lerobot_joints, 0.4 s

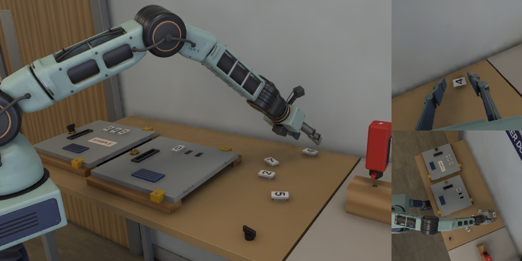R joints 14 66 12 66 -100 -6 -100, 862 -51 73, 76 11 -64, 15 -99 0, 64. Torso joints 366. Base. Camera -40 -797 533, 52 78 -34, 82 -57 -7
{"j1.pos": 14.3, "j2.pos": 66.0, "j3.pos": 12.4, "j4.pos": 66.3, "j5.pos": -100.3, "j6.pos": -5.7, "j7.pos": -99.7, "grip.pos": 46, "t1.pos": 365.8, "forward.pos": 0.0, "left.pos": 0.0, "turn_left.pos": 0.0}

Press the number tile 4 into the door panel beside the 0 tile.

{"j1.pos": 12.2, "j2.pos": 67.2, "j3.pos": 9.2, "j4.pos": 64.1, "j5.pos": -101.2, "j6.pos": -7.1, "j7.pos": -96.2, "grip.pos": 46, "t1.pos": 365.3, "forward.pos": 0.0, "left.pos": 0.0, "turn_left.pos": 0.0}
